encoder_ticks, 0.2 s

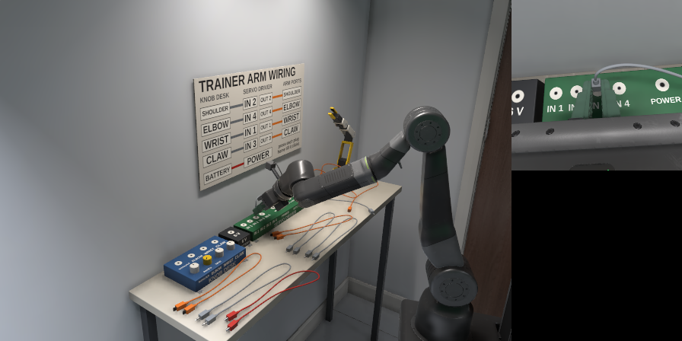R joints -4 22 95 -40 25 54, 648 -66 888, 68 -22 -70, -31 -95 0, 11. Torso joints 221. Base. Camera 247 1079 1463, 32 -89 -34, -94 -33 -1
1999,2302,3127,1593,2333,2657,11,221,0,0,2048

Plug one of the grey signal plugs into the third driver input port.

2002,2311,3142,1564,2314,2688,0,220,0,0,2048
